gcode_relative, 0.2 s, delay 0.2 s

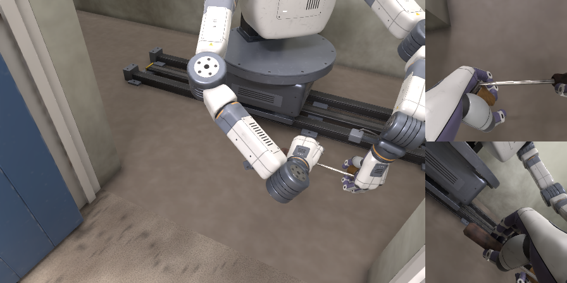R 478 -127 151, -35 47 -81, -62 53 58, 18, tips 20 29 125, 21 62 125, 4 61 126, -12 59 122, -28 58 109. L 538 -11 112, -70 6 -71, -67 28 69, 12, tips 14 -28 124, 22 -52 99, 3 -58 116, -12 -50 94, -20 -31 80. Base. Camera 977 -542 746, -71 22 -67, 29 96 1

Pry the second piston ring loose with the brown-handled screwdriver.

T1 G91 G1 X-4.6 Y7.5 Z-1.9 A0.6 B-0.4 C-3.9 S2.8
T1 M100 (thumb) -0.3 -1.4 -0.3
T1 M100 (index) 0.0 -0.6 -1.7
T1 M100 (middle) -0.3 -1.1 -1.1
T2 G91 G1 X0.0 Y0.0 Z0.0 A0.0 B0.0 C0.0 S0.0
